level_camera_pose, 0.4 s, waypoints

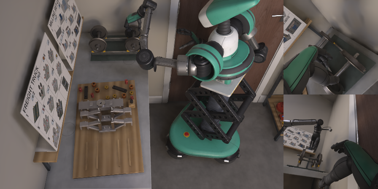R 245 1264 1420, -98 15 -14, -18 -95 24, 96, tips 15 -12 123, 21 106 124, 4 106 125, -13 107 122, -28 104 102. L -58 1141 1393, 0 100 -3, 97 -1 -23, 44, tips 15 -13 126, 20 -83 128, 4 -60 116, -12 -65 118, -27 -71 109. Base. Camera 1299, -1 79 61, 100 1 0
R561816605402515486482405524096t500500500i500500500m500500500r500500500l500500500 L485785598500600497597499477044t500500500i500500500m500500500r500500500l500500500 B500500500

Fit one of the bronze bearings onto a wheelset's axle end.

L485785598500600497597499477071t500524497i495478496m502517460r501525449l505532452
